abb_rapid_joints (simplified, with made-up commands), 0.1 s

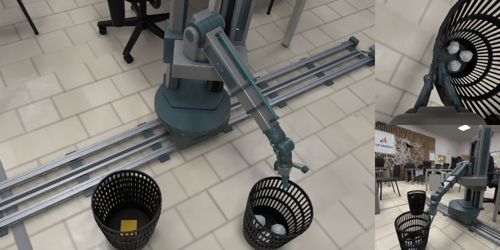R joints -43 63 84 84 2 -40 157, 522 443 273, 27 28 -92, 88 -45 13, 4. Torso joints 280. Base. Camera 1399 -143 1772, -62 6 -78, -2 100 9
MoveAbsJ [-42.8,62.8,84.2,84.2,1.7,-40.0,157.2], v10, fine, tool0;
g_MoveTo 3.6;
Set_torso [279.8];
Set_base [0.0,0.0,0.0];

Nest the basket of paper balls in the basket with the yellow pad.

MoveAbsJ [-42.8,63.1,83.2,83.2,1.6,-40.1,157.1], v40, fine, tool0;
g_MoveTo 0.0;
Set_base [-0.1,0.0,0.0];
